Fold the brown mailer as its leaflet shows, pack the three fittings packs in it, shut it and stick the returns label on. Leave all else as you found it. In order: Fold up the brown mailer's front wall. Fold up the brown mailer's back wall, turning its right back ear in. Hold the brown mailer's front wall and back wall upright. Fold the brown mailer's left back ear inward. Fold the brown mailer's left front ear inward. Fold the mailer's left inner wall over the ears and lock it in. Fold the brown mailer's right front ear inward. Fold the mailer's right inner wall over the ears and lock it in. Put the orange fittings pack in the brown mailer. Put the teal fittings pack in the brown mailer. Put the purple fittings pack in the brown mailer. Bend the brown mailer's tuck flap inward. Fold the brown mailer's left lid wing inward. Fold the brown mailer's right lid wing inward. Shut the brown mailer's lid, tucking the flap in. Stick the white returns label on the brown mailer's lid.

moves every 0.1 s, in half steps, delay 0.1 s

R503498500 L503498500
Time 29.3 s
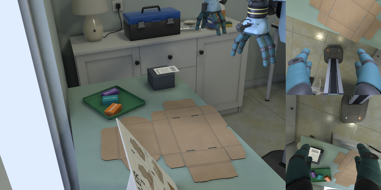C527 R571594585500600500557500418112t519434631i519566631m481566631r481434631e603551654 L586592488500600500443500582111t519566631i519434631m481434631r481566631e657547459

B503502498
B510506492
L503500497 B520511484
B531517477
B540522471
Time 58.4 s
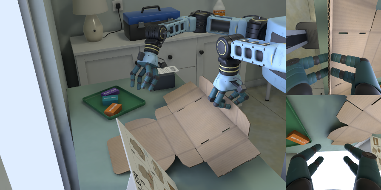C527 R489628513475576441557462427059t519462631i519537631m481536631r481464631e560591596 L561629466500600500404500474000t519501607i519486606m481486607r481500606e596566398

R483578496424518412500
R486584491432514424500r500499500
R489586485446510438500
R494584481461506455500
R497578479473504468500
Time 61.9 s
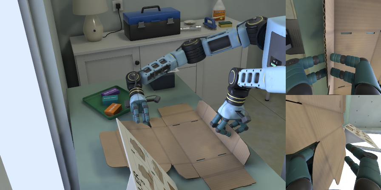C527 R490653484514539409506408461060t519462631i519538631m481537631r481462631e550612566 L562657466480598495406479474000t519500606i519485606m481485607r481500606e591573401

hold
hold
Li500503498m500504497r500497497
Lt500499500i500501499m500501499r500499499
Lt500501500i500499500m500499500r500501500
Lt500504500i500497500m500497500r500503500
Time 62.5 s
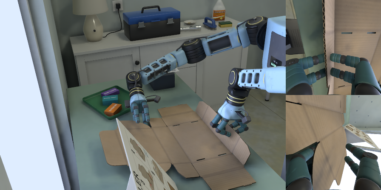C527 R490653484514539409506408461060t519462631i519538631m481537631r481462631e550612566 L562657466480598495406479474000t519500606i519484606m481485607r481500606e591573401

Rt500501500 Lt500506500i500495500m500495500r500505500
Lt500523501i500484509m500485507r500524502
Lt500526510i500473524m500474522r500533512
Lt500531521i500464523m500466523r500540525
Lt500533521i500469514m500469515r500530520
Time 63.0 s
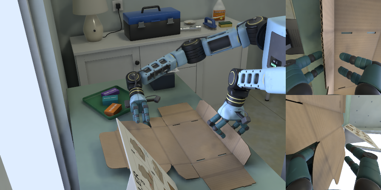C527 R490653484513539409506408461060t519462631i519538631m481537631r481462631e550612566 L562658466480598495406479474054t519529618i519458627m481460626r481530619e591574401

Li500483504m500483505r500518512
Lt500513505i500497501m500496501r500512504
Li500505500m500503500
hold
hold
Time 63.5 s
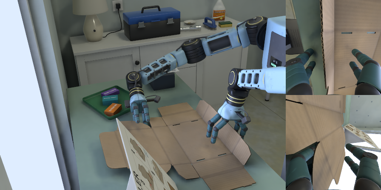C527 R490653484514539409506408461060t519462631i519538631m481537631r481462631e550612566 L562658466480598495406479474091t519553631i519445631m481445631r481552631e591574401

Li500501500
L497494503502500490500
L493486507504500480500
L488482511507500472500
L487480515510500469500
L487480515510500466500
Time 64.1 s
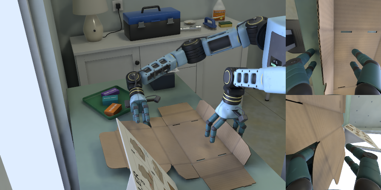C527 R490653484513539409506408461060t519462631i519538631m481537631r481462631e550612566 L561656467491600497404490473089t519553631i519447631m481447631r481553631e590575402

L487482515510500466500
L485488514508502471500
L484500509508502476500
L484518504
L486534499
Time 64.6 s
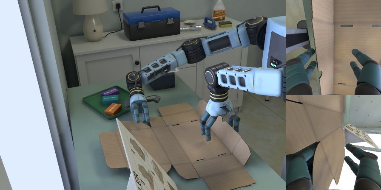C527 R490653484513539409506408461060t519462631i519538631m481537631r481462631e550612566 L558654470511599503404512474089t519553631i519447631m481447631r481553631e587579405

L492542497
L496538498500498500500
Rt500500501 L499526499
L501520499
hold
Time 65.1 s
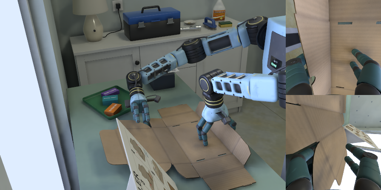C527 R490652484513539409506408461061t519461632i519538631m481537631r481462631e550612566 L556659470511599503404512473089t519553631i519447631m481447631r481553631e586581405

Rt500501500 Lt500501500
hold
Rt500501499
R506494500498494510500 Lt500502500
R517484504495482530500t500501499 Lr500502500
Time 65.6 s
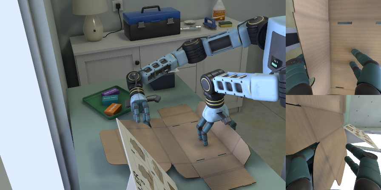C527 R490652484514539409506408461061t519461632i519538631m481537631r481462631e550612565 L556659470510599503404510473089t519552631i519447631m481447631r481552631e586581405

R529474508491472549500t500502500
R536468513489464562500 Lt500503500
R542464516487462566500
R543462517487460566500 Lr500503500
R546462520487460566500
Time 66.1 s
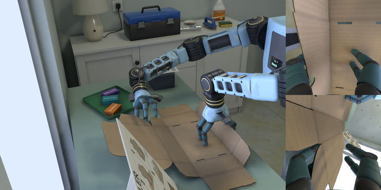C527 R495648486517539409540413471060t519462631i519538631m481537631r481462631e551611572 L556659470510600503404510473089t519552631i519447631m481447631r481552631e586581405

R549464520487460566500
R553470522487460566500 Lt500504500
R557478524489460565500r500502501 Lt500504501r500503501
R558490525490460566500 L503516497503502492500
R561506525494462568500t500503499r500504500
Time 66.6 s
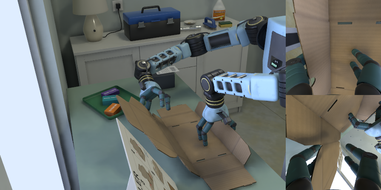C527 R505642491523540411580440494061t518461631i519538631m481537631r481459631e555611582 L556659470510599502404510473089t519553631i519447631m481447631r481553631e586581405

R560524524500462568500t500502500i500498500m500498500r500503500
R557542521507462567500t501505500i500493500m500493500r500508500 Li500502500m500502500r500501500
R550552519512464563500t501509499i500488498m500488498r500511499 Lt500497500i500508501m500509501r500493501
R545556519513468556500r500511499 Lt500492500i500515501m500515501r500486501
R530546524511486533500t500507499i500493499m500493499r500510499 Lt500489501i500517501m500517501r500482501
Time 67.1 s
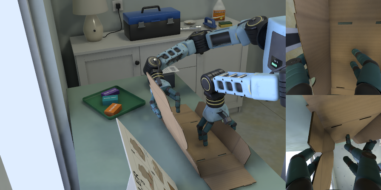C527 R516646496524550417597483517053t519463631i519532631m481532631r481462631e561610591 L556659470509600502404510473087t519553632i519449631m481449631r481553632e587581405

R514528533504512499500t500506500 Lt500494501i500510501m500509501r500488501
R500510538497536470500t500503501i500500501m500500501r500505500 Lt500493500i500506499m500505499r500490500
R494496538493550454500t500501501i500502501m500502501r500503500 Lt500496500i500501499m500500499r500494500
R498488527491554449500i500503501m500503501r500501500 Lt500498500i500498500m500497500r500496500
R507480507488554446500t500499500 Li500496500m500496500r500499500
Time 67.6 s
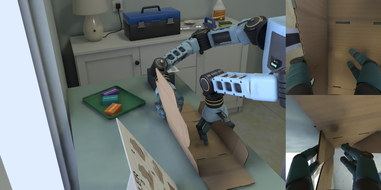C527 R519651502517553417598485510042t519469631i519527630m481526630r481466631e566609598 L555659470510599503404510474067t519546631i519462631m481463632r481545631e586581405

R516476485485552446500i500502501m500502501r500501500 Lt500500501i500496500m500496500
R520472465484548444500i500502500m500502500 Lm500496499r500500501
R518472446484540447500 L506516497t500498500i500500499m500499499r500498500
R513476428488530451500 Lt500505500i500490500m500491500r500505500
R502484417490522457500i500501500m500501500e466506466 Lm500491500
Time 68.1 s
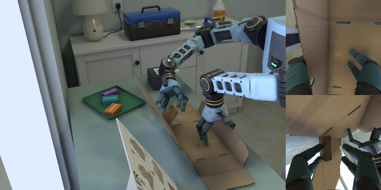C527 R521646498503540408582447479047t519467631i519530631m481529631r481462631e570608603 L556659470510599503404510474073t519547631i519458631m481458631r481546631e586581405

R492498415496516463500t500495500i500508500m500509500r500502500e457510453
R482510421498512469500
R477520434501510475500t500495500m500507500 Lm500498500
R479520451501508483500t500497500 Lr500504500
R488516470t500497500r500499500
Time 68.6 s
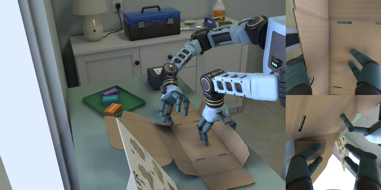C527 R519646483502537407565429473058t519463631i519537631m481537631r481463631e562611593 L556659470510599503404510474084t519549631i519449631m481449631r481548631e586581406

hold
hold
hold
R512486516500498503500t500493500i500507500m500506500r500494500
R521472535500496508500t500481499i500516500m500515500r500485500
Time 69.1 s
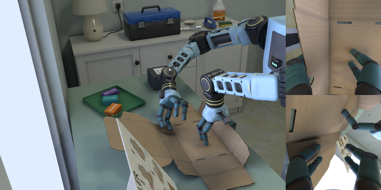C527 R518648481502538407562427472060t519461631i519538631m481538631r481462631e562611592 L556659470510599503404510474084t519549631i519449631m481448631r481548631e586581406

R525462551500494511500t499480499
R519464556498490510500t499484498r500490500
R502476567498486507500i500504500
R481488574497480503500
R463498572497480494500t501504501
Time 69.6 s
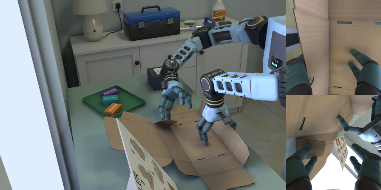C527 R521641492505537407568431476098t518439630i519553631m481552631r481448631e567607600 L556659470510599503404510474084t519549631i519449631m481448631r481548631e586581406

R448504562496484487500t501507501
R429508544495490474500t501507501
R415514526496496463500
R412520508499504452500t500502501
R417524490501510445500
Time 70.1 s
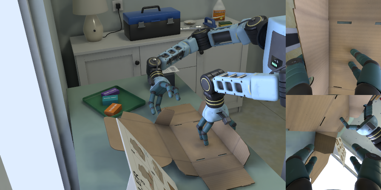C527 R511642502517533407562423484091t519446631i519553631m481552631r481448631e563609595 L556659470510599503404510474084t519549631i519449631m481448631r481548631e586581405

R427526474502514443500
R441526462505516446500
R465520450504512461500
R487514441502506476500
R504506431500500489500
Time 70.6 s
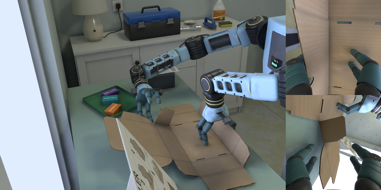C527 R497647497521527406527406479091t519447631i519553631m481552631r481447631e553613575 L556659470510599503404510474084t519549631i519449631m481448631r481548631e586581406

R514502430499496499500
R521500446495492507500
R525498468491486519500
R534494493484476536500
R544490509480468552500
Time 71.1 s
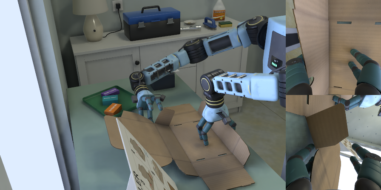C527 R500647487525525407531406483091t519447631i519553631m481552631r481447631e553615571 L556659470510599503404510474084t519549631i519449631m481448631r481549631e586581405

R552490520479462563500
R556494525482460569500
R557500526487458572500
R553504525493458572500
R546510526497456571500
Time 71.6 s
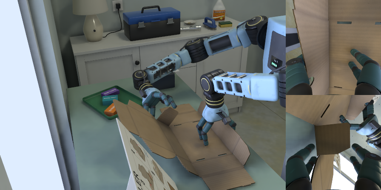C527 R510646491536526411566425505091t519447631i519553631m481552631r481447631e555615576 L556659470510599503404510474084t519550631i519449631m481448631r481549631e586581405

R539514527501452569500
R530518527502448567500r500500499
R524522526500444565500
R520526525498442562500
R518528522498444559500r500501500
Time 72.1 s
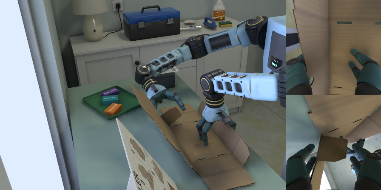C527 R517649497547545424587464532091t519447631i519553631m481552631r481446630e555613580 L556659470510599503404510474084t519550631i519449631m481448631r481549631e586581405

R512520513497460544500
Rr500503501
R503504500501490510500
Rr500505502
hold
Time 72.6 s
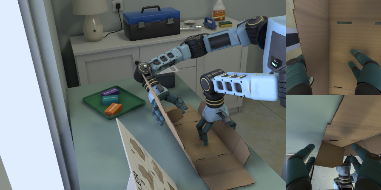C527 R519653501550557435583489555091t519447631i519553631m481552631r481444630e554611579 L556659470510599503404510474084t519550631i519449631m481448631r481549631e586581405

Rr500506502
R513502499503504500500t500488500i500512500m500513500r500493502 L500516497
R532504508503514500500t500476493i500524493m500525493r500477494 L496516496
R543504512504518502500t500466484i500535485m500535485r500461480e533490568 L495516494
R539504510503514503500t500471482i500531482m500531482r500460470 L490516493t500497500i500509499m500509500r500497500e495508507
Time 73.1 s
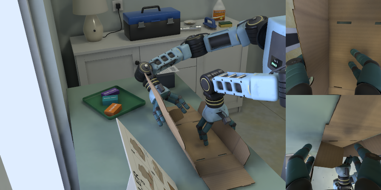C527 R521653501549558435584489553112t519435630i519563630m481564630r481436631e555612581 L556659470510599503404510474084t519549631i519449631m481448631r481548631e586581406

R528504504501508504500r500469471 L488514492e495508507
R520506498501504504500r500483478 L488514492502502493500
R517506495501502504500 L489514491
R517508495503502506500r500492489 L490514493
R516510494r500493490 L489512491
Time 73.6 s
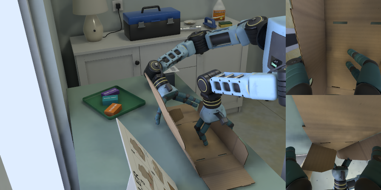C527 R527654502543560432588490547112t519409615i519592615m481592615r481400607e560610590 L554659470511599503404511474069t519541631i519456630m481456631r481541631e586581406

R513510493500500506500m500502498r500494492 L488512492
R513510493500502506500r500495493 L488512492502502496500
R514508492500506506500r500496494 L488512492
R516506494501508507500r500496495 L486512491
R517506492501510507500m500503498r500497497 L486512491
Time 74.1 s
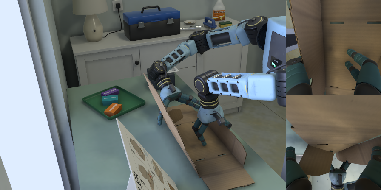C527 R529656502538561431590494543112t519409615i519592615m481592615r481400607e562610593 L552659469512599503404512475068t519540631i519456630m481456631r481539631e586581407

R517506492501510507500m500503497r500498498 L488512492
R517504492501510507500r500499499
R519504494500510506500m500502498r500501500
R519504494501510504500m500501499r500501501
R520504495501510504500r500502501
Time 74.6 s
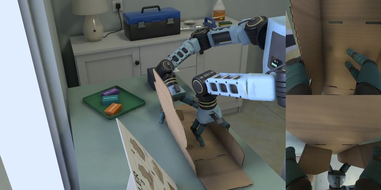C527 R531656501530563428593498536112t519409615i519592614m481596612r481401608e564609597 L550659468512599503404512475068t519540631i519455630m481454631r481539631e586582407

R520504495503510506500r500500499
R517504495501508504500m500499500r500500499
R513502496
R507502496
Rm500500499
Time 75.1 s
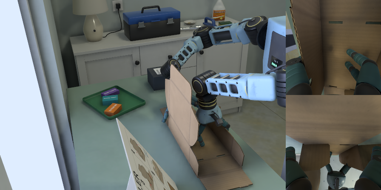C527 R534657501523564426595500530112t519409615i519592614m481594613r481407614e567608600 L550659468512599503404512475068t519540631i519455630m481455631r481539631e586582407

Rr500496496
Rm500503497
Rm500504496r500496496
Rt500505504i500493505m500494504r500499499 Lm500502500
R502500496501502501500t500513508i500487508m500487508r500501500 Lt500507500i500500501m500501500r500508500
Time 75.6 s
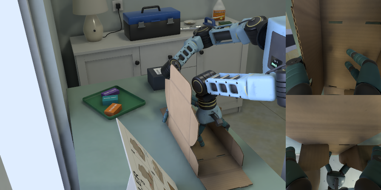C527 R534657501523564426595500530112t519409615i519592615m481591615r481404612e568607601 L550659468512599503404512475067t519539631i519456630m481455631r481539631e585582407

R502500496501504501500t500513508i500487508m500487508r500502501 Lt500509500i500497501m500497500r500510500
R502498496501506501500t500511507i500488508m500487508r500501501 Lt500511500i500495501m500495500r500511500
R503498494501506501500t500510506i500489507m500488508 Lt500511500i500495500r500512500
R503498494501506501500t500512508i500487508m500488508 Lt500513500r500514500
R500496494500506500500t500512506i500487506 Lt500513500i500498500r500514500
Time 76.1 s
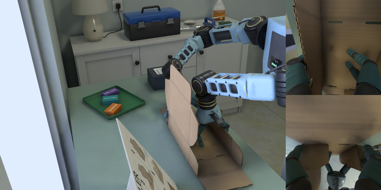C527 R535656501521564426596500527112t519426627i519575626m481582622r481405612e568607602 L550659468512599503404512475075t519543631i519451631m481451631r481542631e586581407

R500496494500506500500t500500499i500498501m500501499r500503503 L499512496502502496500t500513500r500514500
R500498494501506501500t500500499i500497501m500498500r500507506 Lt500511499r500513499
Rt500500499i500497501m500497501r500508507 Lt500510499r500512499
Lr500512499
Lt500502500i500502500m500501500r500507499
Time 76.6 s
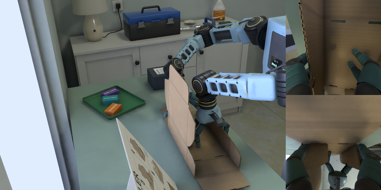C527 R534656501518564425597500523112t519431629i519567630m481581622r481406613e569606602 L550659468511599503404511476088t519555631i519450631m481450631r481547631e586581407

Lt500493501i500508501m500507501r500497500
R502500496500500500500 Lt500488502i500513501m500513501r500491501
R502502496 Lt500486501i500514500m500514500r500488500
Lt500488501i500507500m500507500r500493501
R503502497 Lt500491501i500503500r500493500
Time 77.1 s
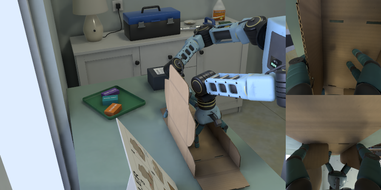C527 R534656501518564425597500523112t519433629i519564631m481581622r481407614e569606602 L549659468511599503404511476076t519552631i519459632m481458632r481542631e586581407

R503504497 Lt500495501i500501500m500502500r500496500
R503508497 Lt500498501i500499500m500501500r500497500
R502510496 Li500497500m500499500r500499500
R502512496 Lt500499500r500501500
R502514496 Lt500497500r500500499
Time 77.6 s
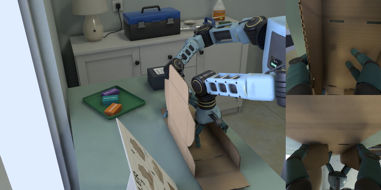C527 R534656501518564425597500523112t519433629i519564631m481581622r481407614e569607602 L549659468511599502404511476075t519550631i519459632m481458632r481541631e585581407

R502514496 L506508497t500498500i500495499m500495499r500507500
L510484499502500496500i500495500m500495500
L516456496501500499500t500498501m500495500
L515422489500500508500i500497500
L514402479498502518500t500501500i500497499m500497499r500504500
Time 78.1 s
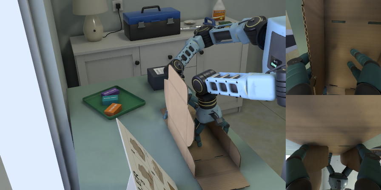C527 R534657501517564425597500523112t518433629i519565631m481582621r481407614e569607602 L550655468511599503404512476080t519549631i519453632m481453632r481547631e587579405

L514410465499502520500
L516430450502502517500m500498500r500502500
L519454423509502513500i500499500m500499500
L524474396517502509500
L529486375521500505500
